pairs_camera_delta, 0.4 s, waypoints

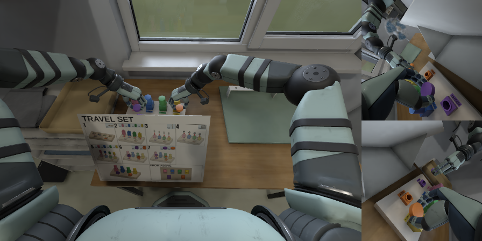R -7 -60 650, 1 55 83, -100 -3 2, 28, tips 12 18 104, 19 59 105, 5 58 105, -8 37 47. L -186 -59 615, 1 54 84, -100 -6 4, 28, tips 13 -18 104, 20 -59 105, 6 -59 105, -9 -37 47. Base. Head 0 57. Camera 1399, 0 -54 -84

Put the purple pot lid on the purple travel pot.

R: position x=-56 y=+31 z=+25 rotation rx=-0.8 ry=-5.4 rz=-9.0 grip=-15 thumb thumb_x=+3 thumb_y=+17 thumb_z=-4 index index_x=+0 index_y=-9 index_z=-2 middle middle_x=+0 middle_y=-7 middle_z=-2 ring ring_x=+0 ring_y=+0 ring_z=+0 | L: position x=-20 y=+28 z=+63 rotation rx=+0.3 ry=+9.1 rz=+14.3 grip=-15 thumb thumb_x=+2 thumb_y=-17 thumb_z=-4 index index_x=-1 index_y=+8 index_z=-2 middle middle_x=+0 middle_y=+8 middle_z=-3 ring ring_x=+0 ring_y=+0 ring_z=+0 | base forward=+0 left=+0 turn_left=+0.0
